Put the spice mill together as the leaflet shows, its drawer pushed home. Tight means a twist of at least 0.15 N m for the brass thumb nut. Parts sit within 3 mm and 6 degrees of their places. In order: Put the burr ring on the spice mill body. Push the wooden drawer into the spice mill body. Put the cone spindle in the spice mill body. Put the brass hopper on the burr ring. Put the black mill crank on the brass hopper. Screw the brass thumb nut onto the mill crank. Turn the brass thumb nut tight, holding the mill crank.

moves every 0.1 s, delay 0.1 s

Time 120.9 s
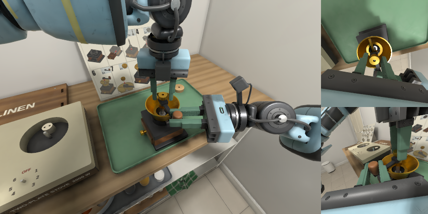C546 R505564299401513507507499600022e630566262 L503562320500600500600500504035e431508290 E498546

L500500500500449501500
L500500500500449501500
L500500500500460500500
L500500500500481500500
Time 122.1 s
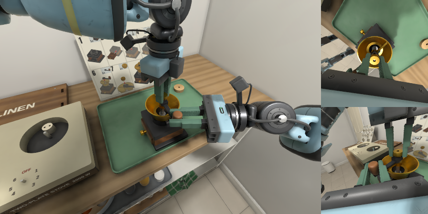C546 R505564299401513507507499600022e630566262 L503562320500600500554500584023e433501287 E498546

L500500500500545500500
L500500500500549499500e497509505
L500500500500549499500
L500500500500550499500
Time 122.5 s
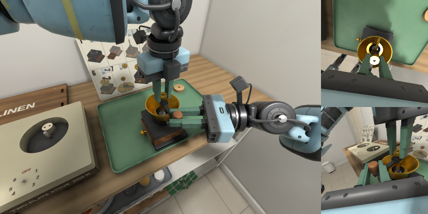C546 R505564299401513507507499600022e630566263 L503562319500600500592500540023e432505289 E498546

L500500501500550500500
L501500501500549499500
L501500501500549499500
L500500501500550499500
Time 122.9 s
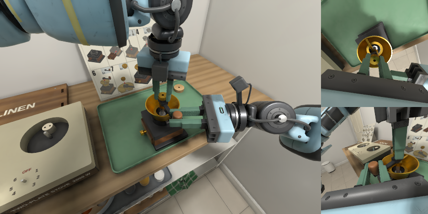C546 R505564299401513507507499600022e630566263 L502562319499600500594501466023e431510291 E498546

L500500501499550498500e497508503
L501500501499550498500
L501499501499550499500
L501499500499550499500
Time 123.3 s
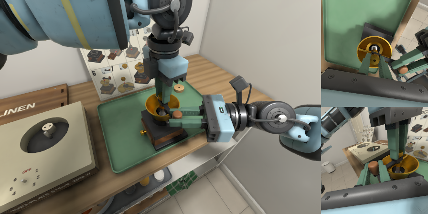C546 R505564299401513507507499600022e630566263 L502563320499600500545501411023e431514293 E498546

L500499500499550498500
L500499500499550498500
L500499501499550499500
L500499501499550500500e500505501
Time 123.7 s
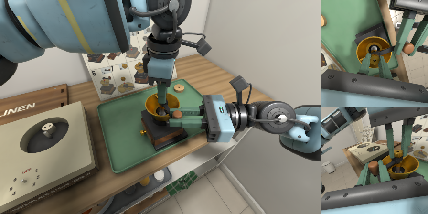C546 R505563299401512507507500600022e630566263 L503563320500600500472500404023e431518294 E498546

L500499501499549499500
L500499501500549499500
L500499501500539499500
L500499501500519500500
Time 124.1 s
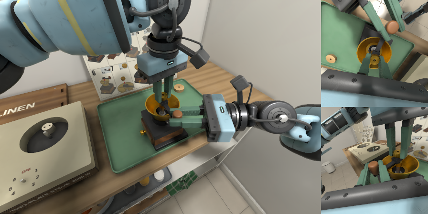C546 R505563299401512507507500600022e630565263 L503562319500600500414500448023e431521295 E498546

L500499501500505500500
hold
hold
L500499501500517499500
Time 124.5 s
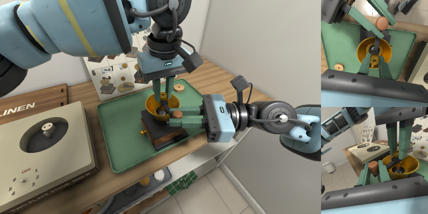C546 R505563299401512507507500600022e630565263 L503562319500600500407500463023e431522295 E498546

L500499501500531499500
L500499501500523500500
hold
hold
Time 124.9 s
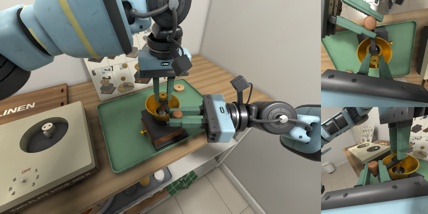C546 R505563299401512507507499600022e630565263 L503562319500600499400500491023e431523295 E498546

hold
L500499501500501499516
hold
hold
hold
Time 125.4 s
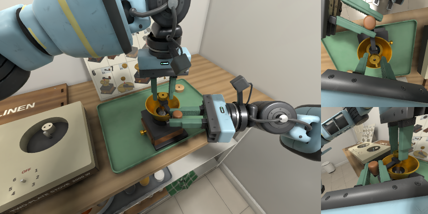C546 R505563299401512507507499600022e630565263 L503562320500600500400500492039e431523295 E498546

R500502501500500499524
hold
hold
hold
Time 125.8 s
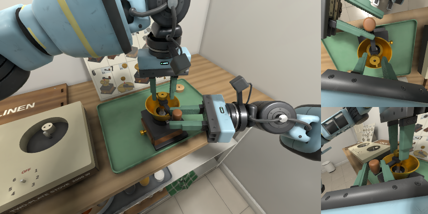C546 R505563299401513507506499600041e630565263 L503562319501600499400500492039e431523295 E498546

R502500500 L500499500
R505499500 L500496500
R511499499 L500491500
R518498498 L500485500
